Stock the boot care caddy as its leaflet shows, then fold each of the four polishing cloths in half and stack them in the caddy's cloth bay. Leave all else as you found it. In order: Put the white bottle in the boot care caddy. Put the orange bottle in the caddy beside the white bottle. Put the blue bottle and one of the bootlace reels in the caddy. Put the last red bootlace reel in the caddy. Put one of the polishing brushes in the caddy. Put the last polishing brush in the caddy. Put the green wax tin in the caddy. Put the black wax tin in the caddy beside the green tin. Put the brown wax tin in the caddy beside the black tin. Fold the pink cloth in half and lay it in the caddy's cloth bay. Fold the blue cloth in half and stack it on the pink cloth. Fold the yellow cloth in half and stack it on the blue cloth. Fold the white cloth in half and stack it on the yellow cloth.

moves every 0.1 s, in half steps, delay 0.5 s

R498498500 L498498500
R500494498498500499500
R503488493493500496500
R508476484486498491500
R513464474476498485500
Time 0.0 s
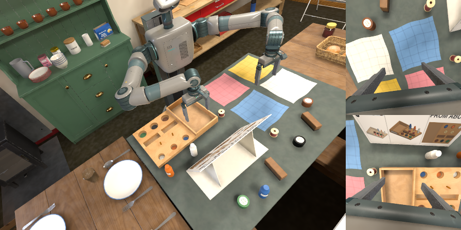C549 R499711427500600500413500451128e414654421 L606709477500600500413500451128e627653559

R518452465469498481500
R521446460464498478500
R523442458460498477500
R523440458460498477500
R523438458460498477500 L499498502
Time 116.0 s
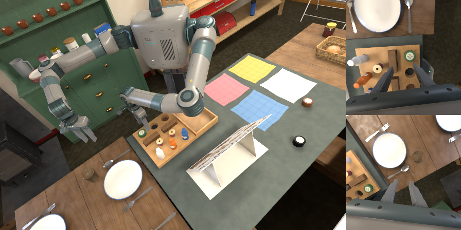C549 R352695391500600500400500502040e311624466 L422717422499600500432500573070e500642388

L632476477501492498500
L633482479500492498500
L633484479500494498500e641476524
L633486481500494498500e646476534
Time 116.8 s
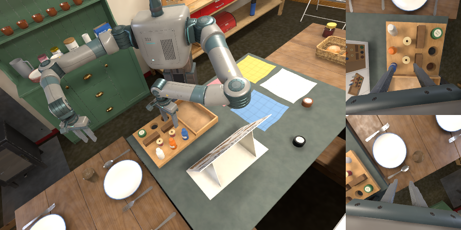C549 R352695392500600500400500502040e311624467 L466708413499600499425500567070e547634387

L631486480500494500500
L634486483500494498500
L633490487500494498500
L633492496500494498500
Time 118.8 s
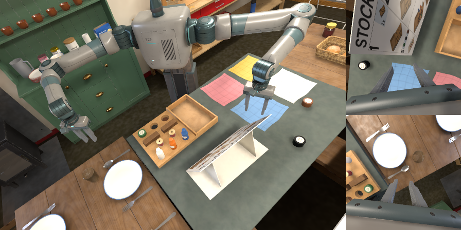C549 R352695392500600500400500502040e311624466 L579705415499600500413500549070e630620481

L604530426500482498500e493506450
L602532427498482499500
L595538431498486499500
L584544437498488499500
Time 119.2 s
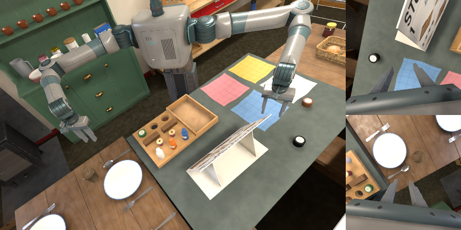C549 R352695391500600500400500502040e311624466 L598710407499600500409499541073e630620483

L566554448500492498500
L548560458
L528554471
L514540482
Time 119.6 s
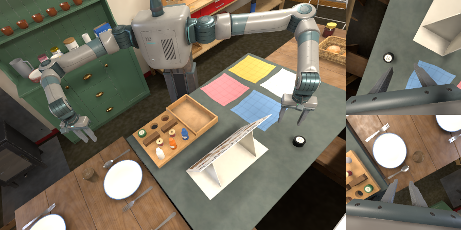C549 R352695391500600500400500502040e311624466 L616716394499600500405499531074e629621474

L504522493
L502508500498498499500
hold
hold
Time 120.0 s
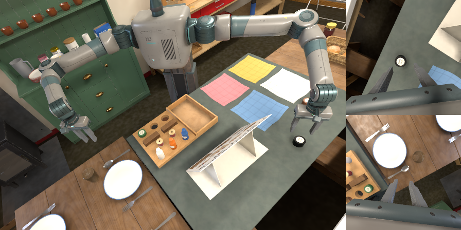C549 R352695391500600500400500502040e311624466 L626727386499600501404499528074e627623464

hold
hold
hold
L496496501
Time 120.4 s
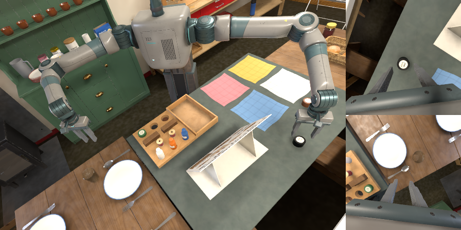C549 R352695392500600500400500502040e311624466 L627729385500600500404500527074e626623462

L494496501
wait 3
L497504503
L499512502
L499526502
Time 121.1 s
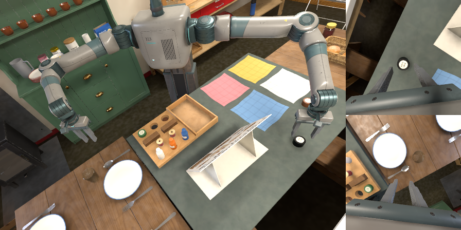C549 R352695391500600500400500502040e311624466 L626729385500600500404500527074e626623462

L500538502500502500500
L499546502
L499546502
L499536502
L498524500500500498500
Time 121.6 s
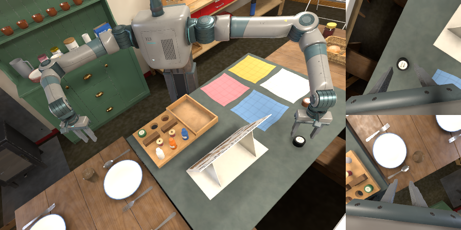C549 R352695391500600500400500502040e311624466 L626730385500600500404500527074e626624461

L500512502
hold
L500498502500500500500
hold
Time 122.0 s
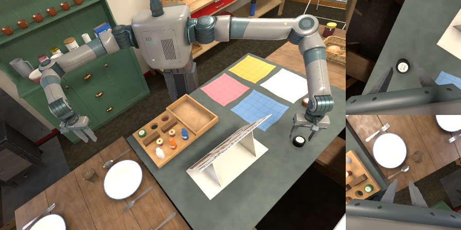C549 R352695391500600500400500502040e311624466 L626739385500600500404500528074e625626457

hold
L499498502500500500496
hold
hold
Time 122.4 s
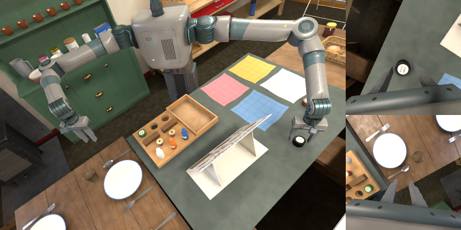C549 R352695391500600500400500502040e311624466 L626741385500600500404500528074e625626456

L499496502500500500496
hold
L499496502500500500496
hold
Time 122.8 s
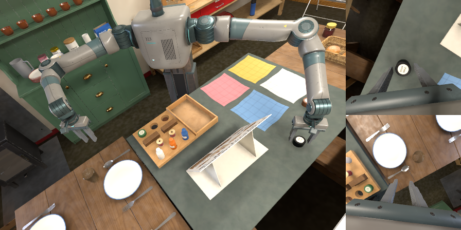C549 R352695391500600500400500502040e311624466 L626741385500600500404500528070e624626456

L499498502500500500496
hold
L498498500500500500496
hold
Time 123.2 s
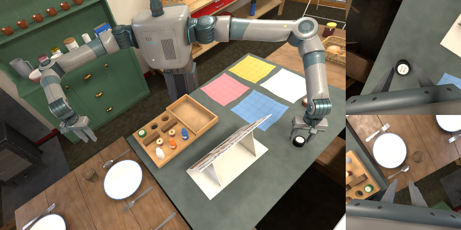C549 R352695391500600500400500502040e311624466 L626741385500600500404500528062e624626456

L498496500500500500496
L499496502
L499496502498500499496
hold
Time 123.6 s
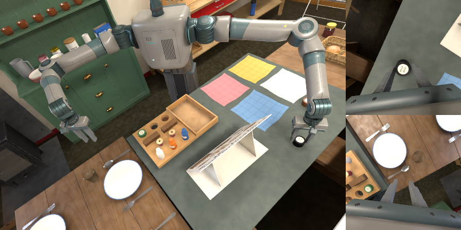C549 R352695391500600500400500502040e311624466 L626741385500600500404500528054e624626456

L499496502500500500496
hold
hold
hold
